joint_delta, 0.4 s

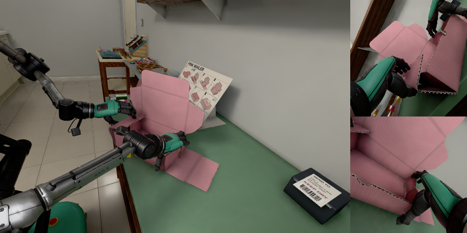R joints 29 34 -39 83 44 -31 -3, 590 -148 46, 28 14 -95, 83 46 31, 96, tips 14 -20 117, 21 117 116, 3 127 113, -12 116 117, -28 113 96. L joints 32 38 -77 107 -46 -67 77, 487 78 81, 68 19 -71, -73 29 -62, 58, tips 15 -10 125, 21 -83 125, 4 -83 125, -12 -83 122, -27 -86 109. Torso joints 317. Base. Camera 375 -544 457, 43 76 -49, 89 -44 9

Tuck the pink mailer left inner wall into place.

R507496495490503487498500t500500500i500500500m501492504r500500500l500500500 L573471471476617523297501t500500500i500500500m500500500r500500500l500500500 T499 B500500500
